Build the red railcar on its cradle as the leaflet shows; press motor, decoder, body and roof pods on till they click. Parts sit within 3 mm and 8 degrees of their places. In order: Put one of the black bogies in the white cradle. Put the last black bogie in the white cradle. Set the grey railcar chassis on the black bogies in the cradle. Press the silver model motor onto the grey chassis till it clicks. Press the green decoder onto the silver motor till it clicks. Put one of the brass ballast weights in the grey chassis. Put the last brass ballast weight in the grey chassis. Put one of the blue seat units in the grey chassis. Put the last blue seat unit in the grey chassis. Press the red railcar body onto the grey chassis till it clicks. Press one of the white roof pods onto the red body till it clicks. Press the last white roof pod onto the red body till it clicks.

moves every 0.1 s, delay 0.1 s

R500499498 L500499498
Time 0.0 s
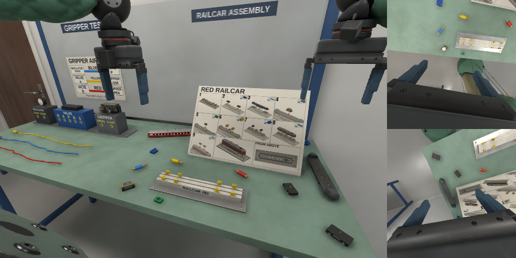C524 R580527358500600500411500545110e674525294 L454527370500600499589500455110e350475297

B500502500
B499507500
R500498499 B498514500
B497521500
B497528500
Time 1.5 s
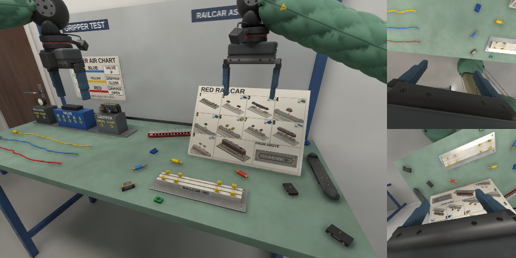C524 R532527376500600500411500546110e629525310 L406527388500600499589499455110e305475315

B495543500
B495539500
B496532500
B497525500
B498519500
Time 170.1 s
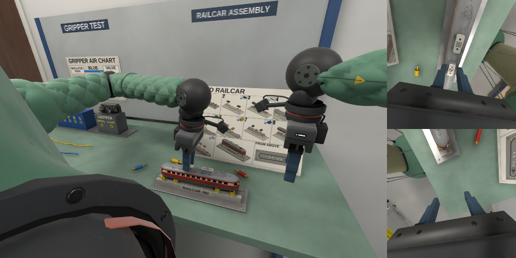C524 R552563339500600500548500588060e635512245 L492578368490599504467500406026e405527450

L500461501
L500452503500500500540
L501448506500500500540
L502451508e497471498
L502460507e496465496
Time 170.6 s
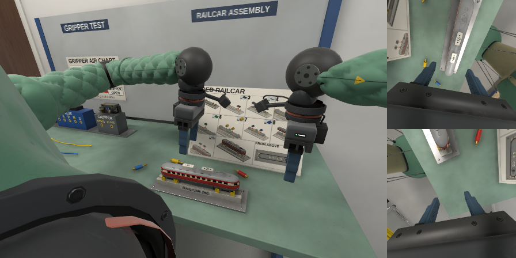C524 R552563339500600500548500588060e635512245 L493558369490599504467500406080e405515450

L501471505e493467496
L499484503e496480496
hold
hold
hold
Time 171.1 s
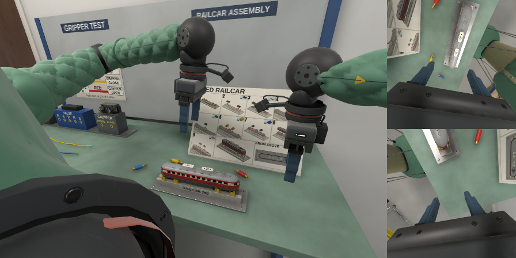C524 R552563339500600500548500588060e635512245 L494546372489599504467500406080e403502448

L499499499
hold
L498499499
hold
hold
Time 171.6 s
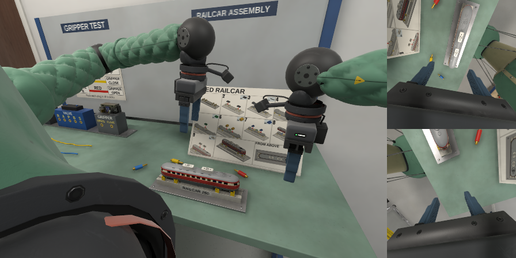C524 R552563339500600500548500588060e635512245 L494546372489599504467500406080e403502448

hold
hold
hold
hold
hold
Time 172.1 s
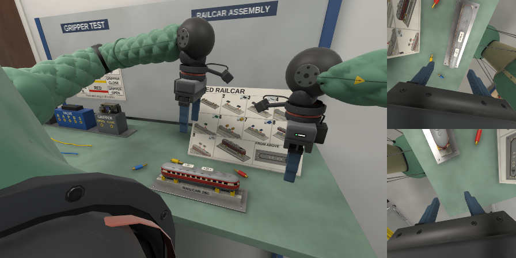C524 R552563339500600500548500588060e635512245 L494546372489599504467500406080e403502448

hold
hold
hold
hold
hold
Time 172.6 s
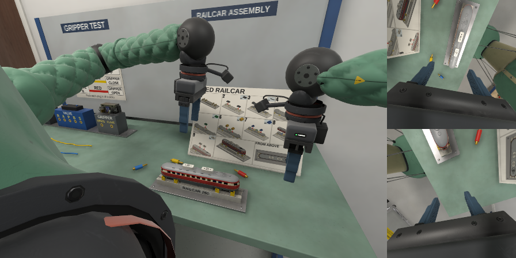C524 R552563339500600500548500588060e635512245 L494546372489599504467500406080e403502448

done
